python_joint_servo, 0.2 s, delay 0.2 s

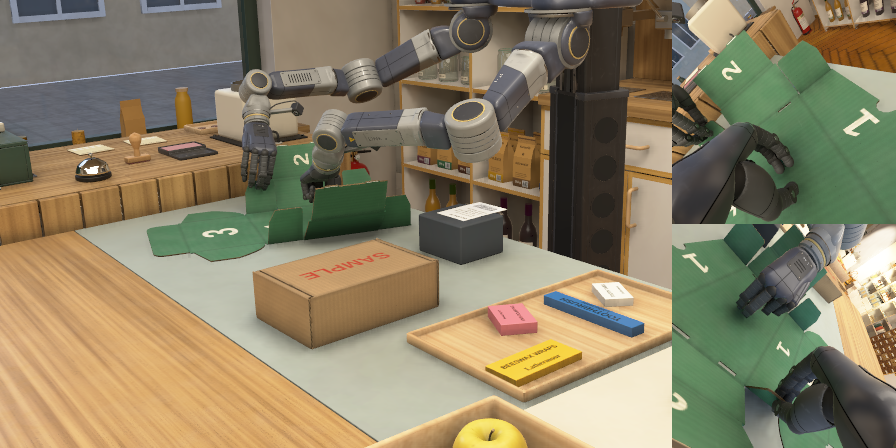R joints 24 69 -63 43 91 -75 -86, 633 -138 866, 18 1 -98, -3 100 0, 0, tips 16 40 124, 20 53 125, 5 53 124, -12 51 122, -28 51 109. L joints 24 64 -84 67 94 -61 -56, 514 7 816, 0 -1 -100, -2 100 -1, 17, tips 16 -32 123, 24 -65 124, 6 -64 124, -9 -40 59, -21 -40 54. Torso joints 553. Base. Camera 956 1789 1338, -24 -93 -28, -96 26 -5
right.servo_j([0.419, 1.196, -1.100, 0.751, 1.595, -1.316, -1.499])
right.gripper.move(0.000)
right.move_thumb(0.016, 0.040, 0.124)
right.move_index(0.020, 0.053, 0.125)
right.move_middle(0.005, 0.053, 0.124)
right.move_ring(-0.012, 0.051, 0.122)
right.move_little(-0.028, 0.051, 0.109)
left.servo_j([0.421, 1.110, -1.458, 1.163, 1.638, -1.065, -0.978])
left.gripper.move(0.017)
left.move_thumb(0.016, -0.032, 0.123)
left.move_index(0.024, -0.065, 0.124)
left.move_middle(0.006, -0.064, 0.124)
left.move_ring(-0.009, -0.040, 0.059)
left.move_little(-0.021, -0.040, 0.054)
torso.move(0.553)
base.move(0.000, 0.000, 0.000)

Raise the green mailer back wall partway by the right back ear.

right.servo_j([0.614, 1.061, -1.158, 1.177, 1.456, -1.195, -1.382])
right.move_thumb(0.021, 0.073, 0.105)
right.move_index(0.020, 0.033, 0.115)
right.move_middle(0.005, 0.043, 0.120)
right.move_ring(-0.011, 0.046, 0.119)
right.move_little(-0.027, 0.050, 0.109)
left.servo_j([0.418, 1.092, -1.470, 1.145, 1.626, -1.053, -0.996])
left.gripper.move(0.023)
left.move_thumb(0.015, -0.028, 0.125)
left.move_index(0.024, -0.066, 0.125)
left.move_middle(0.006, -0.065, 0.125)
left.move_ring(-0.010, -0.041, 0.062)
left.move_little(-0.021, -0.039, 0.057)
torso.move(0.552)
